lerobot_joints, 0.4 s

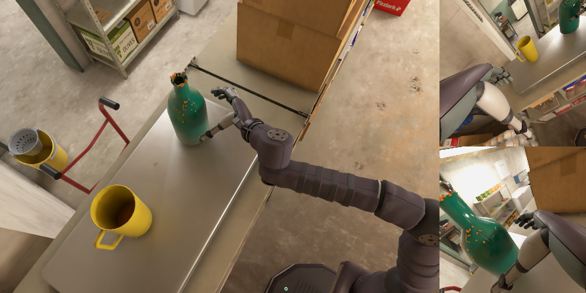R joints -17 18 -9 83 -78 37 141, 792 -292 1421, 83 25 -50, 30 -96 0, 114, tips 15 -37 130, 21 121 134, 4 121 133, -13 122 129, -29 123 110. L joints -28 14 28 39 -50 109 22, 456 194 1588, 0 0 -100, -100 0 0, 114, tips 15 24 137, 21 -109 141, 4 -109 140, -13 -110 136, -28 -111 118. Torso joints 587. Camera 522 43 2123, 24 -34 -91, -86 -51 -4
{"right_j1.pos": -16.8, "right_j2.pos": 18.4, "right_j3.pos": -9.3, "right_j4.pos": 82.7, "right_j5.pos": -77.9, "right_j6.pos": 36.6, "right_j7.pos": 141.0, "right_grip.pos": 100, "right_thumb_x.pos": 15.3, "right_thumb_y.pos": -36.6, "right_thumb_z.pos": 130.5, "right_index_x.pos": 20.8, "right_index_y.pos": 121.3, "right_index_z.pos": 133.5, "right_middle_x.pos": 4.1, "right_middle_y.pos": 121.5, "right_middle_z.pos": 133.2, "right_ring_x.pos": -13.0, "right_ring_y.pos": 122.4, "right_ring_z.pos": 128.8, "right_little_x.pos": -29.4, "right_little_y.pos": 122.9, "right_little_z.pos": 110.2, "left_j1.pos": -27.8, "left_j2.pos": 14.1, "left_j3.pos": 27.6, "left_j4.pos": 38.8, "left_j5.pos": -50.4, "left_j6.pos": 108.9, "left_j7.pos": 21.6, "left_grip.pos": 100, "left_thumb_x.pos": 15.1, "left_thumb_y.pos": 24.4, "left_thumb_z.pos": 137.4, "left_index_x.pos": 21.0, "left_index_y.pos": -109.2, "left_index_z.pos": 140.6, "left_middle_x.pos": 4.0, "left_middle_y.pos": -109.3, "left_middle_z.pos": 140.5, "left_ring_x.pos": -12.5, "left_ring_y.pos": -110.0, "left_ring_z.pos": 135.9, "left_little_x.pos": -28.1, "left_little_y.pos": -111.1, "left_little_z.pos": 118.1, "t1.pos": 586.9}

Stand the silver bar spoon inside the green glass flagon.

{"right_j1.pos": -19.1, "right_j2.pos": 4.4, "right_j3.pos": -9.3, "right_j4.pos": 96.7, "right_j5.pos": -80.2, "right_j6.pos": 38.9, "right_j7.pos": 141.7, "right_grip.pos": 100, "right_thumb_x.pos": 15.4, "right_thumb_y.pos": -36.8, "right_thumb_z.pos": 130.4, "right_index_x.pos": 20.9, "right_index_y.pos": 121.2, "right_index_z.pos": 133.9, "right_middle_x.pos": 4.2, "right_middle_y.pos": 120.7, "right_middle_z.pos": 133.6, "right_ring_x.pos": -13.0, "right_ring_y.pos": 122.6, "right_ring_z.pos": 128.7, "right_little_x.pos": -29.4, "right_little_y.pos": 123.1, "right_little_z.pos": 110.2, "left_j1.pos": -27.9, "left_j2.pos": 14.1, "left_j3.pos": 27.6, "left_j4.pos": 38.8, "left_j5.pos": -50.5, "left_j6.pos": 108.8, "left_j7.pos": 21.6, "left_grip.pos": 100, "left_thumb_x.pos": 15.1, "left_thumb_y.pos": 24.4, "left_thumb_z.pos": 137.4, "left_index_x.pos": 21.0, "left_index_y.pos": -109.2, "left_index_z.pos": 140.6, "left_middle_x.pos": 4.0, "left_middle_y.pos": -109.3, "left_middle_z.pos": 140.5, "left_ring_x.pos": -12.5, "left_ring_y.pos": -110.0, "left_ring_z.pos": 135.9, "left_little_x.pos": -28.1, "left_little_y.pos": -111.1, "left_little_z.pos": 118.1, "t1.pos": 586.9}
